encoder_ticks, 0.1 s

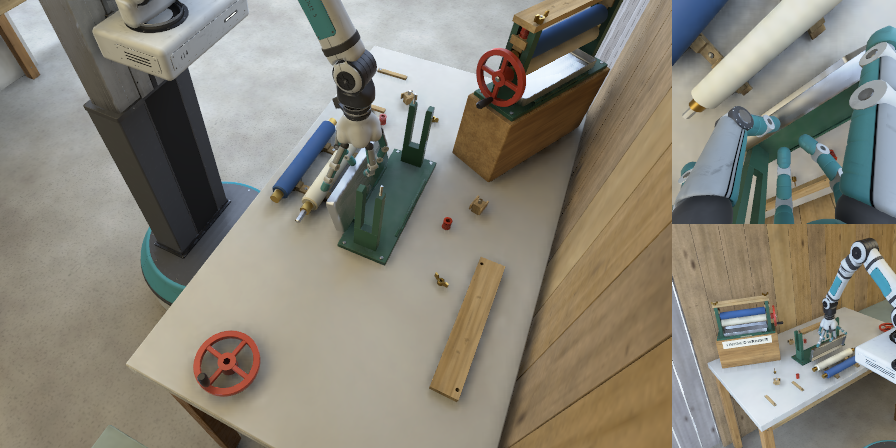R joints 1 41 107 1 26 -1, 595 -8 124, 10 0 -99, 99 -1 10, 35, tips 0 -21 144, 113 -36 129, 16 22 147, -17 23 146, -113 -37 129. Torso joints 790. Base. Camera 889 -725 928, -27 53 -80, 89 45 0
2060,2517,3264,2054,2342,2034,35,0,-21,144,113,-36,129,16,22,147,-17,23,146,-113,-37,129,790,0,0,2048

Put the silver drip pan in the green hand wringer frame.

2060,2536,3222,2048,2370,2034,37,0,-23,145,113,-36,130,16,23,147,-17,23,146,-113,-37,130,790,0,0,2048
